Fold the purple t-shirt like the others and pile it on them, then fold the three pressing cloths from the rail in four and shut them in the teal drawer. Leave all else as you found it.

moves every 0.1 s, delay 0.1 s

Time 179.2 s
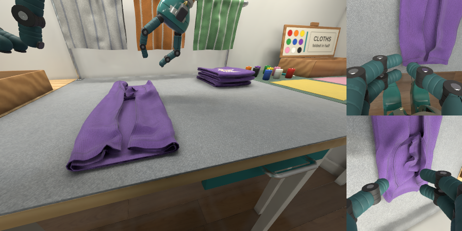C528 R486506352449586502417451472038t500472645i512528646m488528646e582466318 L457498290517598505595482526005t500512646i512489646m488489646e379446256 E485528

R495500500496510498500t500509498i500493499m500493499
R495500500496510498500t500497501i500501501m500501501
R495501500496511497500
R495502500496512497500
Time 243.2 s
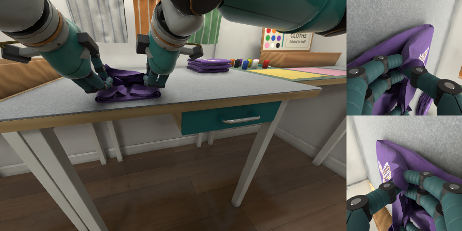C528 R485516335464557574515582444000t500493645i512507644m488505646e576483319 L458517327494556582485418555000t500505645i512491645m488493647e387478270 E485528

R501499498 L500499498
L500500499
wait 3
Rt500523486i500489495m500481490 Lt500477485i500516493m500519490
R500499500499500500500t500508494i500499499m500495496 L500499500t500493493i500504497m500506495
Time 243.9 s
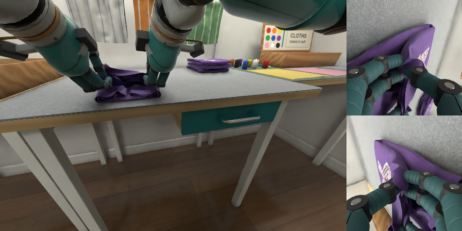C528 R485516334464558573515581444000t500493645i512507644m488505646e576483319 L458517326494558581485419557000t500505645i512491645m488493647e387478270 E485528

Rt500490499i500511502m500512499 L500499500499500500500t500512499i500491501m500490499
R500498500t500484501i500515503m500517500 L500498500t500518501i500486502m500484500
Rt500481502i500516503m500519501 L500498500t500520501i500485502m500482501
R500498500t500488501i500510501m500511501 Lt500513501m500488501
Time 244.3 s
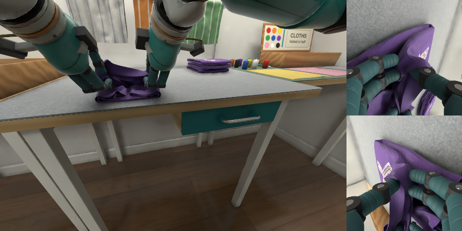C528 R485515334464558573515581443023t500479645i512520646m488519646e576482319 L458516326494559581485420557023t500521645i512480646m488481646e387477270 E485528

R500499500499500500500t500496500i500504500 L500499499t500504500i500497500m500496500
R500499499 L500498499499500500500
Ri500499500m500499500 Lt500496499i500503499m500503499
R500498500t500506499i500495499m500495499 Lt500491497i500507498m500507498
